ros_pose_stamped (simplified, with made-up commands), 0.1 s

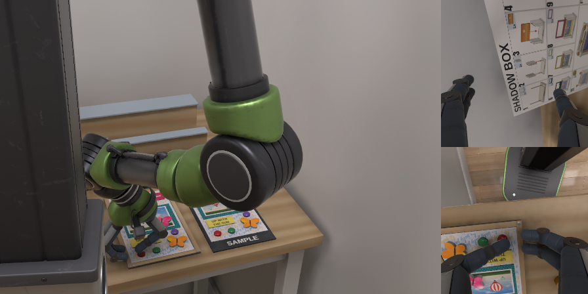R 234 -145 3, -1 5 -100, -25 97 5, 15, tips 0 -15 127, 12 17 131, -12 17 131. L 553 395 285, 67 23 -71, -74 9 -66, 126, tips 0 75 145, 12 -74 147, -12 -74 147. Camera -584 -170 740, 85 -14 -51, -13 -99 5
right_pose: {position: {x: 0.2337, y: -0.1449, z: 0.0033}, orientation: {x: -0.124, y: 0.992, z: 0.024, w: 0.000}}
right_gripper: {position: 0.0151}
right_thumb: {thumb_x: 0.0000, thumb_y: -0.0150, thumb_z: 0.1273}
right_index: {index_x: 0.0115, index_y: 0.0172, index_z: 0.1307}
right_middle: {middle_x: -0.0115, middle_y: 0.0171, middle_z: 0.1305}
left_pose: {position: {x: 0.5530, y: 0.3947, z: 0.2853}, orientation: {x: -0.652, y: 0.656, z: -0.167, w: 0.342}}
left_gripper: {position: 0.1261}
left_thumb: {thumb_x: 0.0000, thumb_y: 0.0752, thumb_z: 0.1454}
left_index: {index_x: 0.0115, index_y: -0.0741, index_z: 0.1465}
left_middle: {middle_x: -0.0115, middle_y: -0.0741, middle_z: 0.1465}

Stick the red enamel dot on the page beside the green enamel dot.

right_pose: {position: {x: 0.2332, y: -0.1457, z: 0.0035}, orientation: {x: -0.124, y: 0.992, z: 0.025, w: -0.003}}
right_gripper: {position: 0.0224}
right_thumb: {thumb_x: 0.0000, thumb_y: -0.0223, thumb_z: 0.1331}
right_index: {index_x: 0.0115, index_y: 0.0173, index_z: 0.1306}
right_middle: {middle_x: -0.0115, middle_y: 0.0174, middle_z: 0.1307}
left_pose: {position: {x: 0.5533, y: 0.3947, z: 0.2854}, orientation: {x: -0.652, y: 0.656, z: -0.167, w: 0.342}}
